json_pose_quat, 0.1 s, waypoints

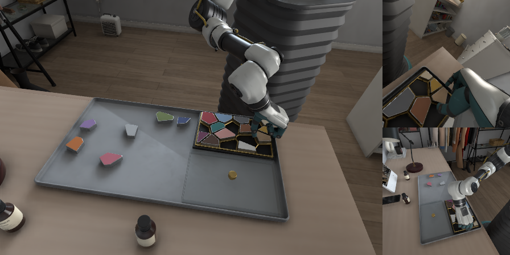R 343 -282 42, 0 0 -100, 35 94 0, 31, tips 15 15 125, 15 79 125, 7 43 74, -10 40 66, -21 40 59. Base. Camera 717 -700 544, -65 29 -70, 36 93 5
{"arm": {"position": [0.343, -0.282, 0.042], "rotation": [0.001, 0.178, 0.984, -0.001], "gripper": 0.031, "thumb": [0.015, 0.015, 0.125], "index": [0.015, 0.079, 0.125], "middle": [0.007, 0.043, 0.074], "ring": [-0.010, 0.040, 0.066], "little": [-0.021, 0.040, 0.059]}, "base": [0.000, 0.000, 0.000]}

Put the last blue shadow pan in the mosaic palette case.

{"arm": {"position": [0.331, -0.297, 0.064], "rotation": [0.000, 0.284, 0.959, -0.001], "gripper": 0.047, "thumb": [0.015, 0.004, 0.125], "index": [0.015, 0.090, 0.125], "middle": [0.006, 0.044, 0.073], "little": [-0.021, 0.039, 0.060]}}
